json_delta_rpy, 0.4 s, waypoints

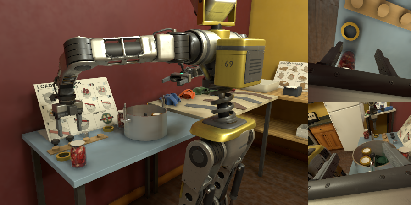R 394 -148 261, -17 98 -12, 98 18 0, 100. L 428 437 115, 0 -1 -100, 6 -100 1, 74. Base. Camera -482 821 469, 70 -67 -24, -69 -73 0

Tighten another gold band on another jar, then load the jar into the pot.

{"right": {"position": {"x": 0.2, "y": -0.1, "z": -0.1}}, "left": {"position": {"x": 4.9, "y": 34.9, "z": -51.5}, "rotation": {"roll": 0.2, "pitch": 0.0, "yaw": 10.6}}}
